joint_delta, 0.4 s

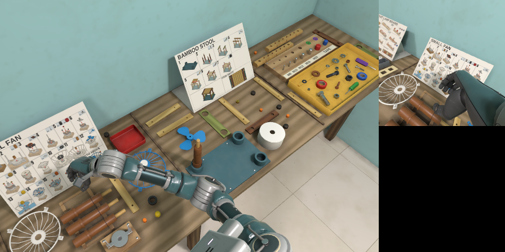R joints 54 11 -44 87 34 -70 43, 653 94 220, 5 37 -93, 97 18 12, 38, tips 15 21 124, 21 73 125, 4 73 125, -13 74 122, -28 76 109. Torso joints 737. Base. Camera 40 96 1181, 48 -38 -80, -61 -79 0

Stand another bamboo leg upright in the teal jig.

R503488501490492498513500t500500500i500500500m500500500r500500500l500500500 B500500500
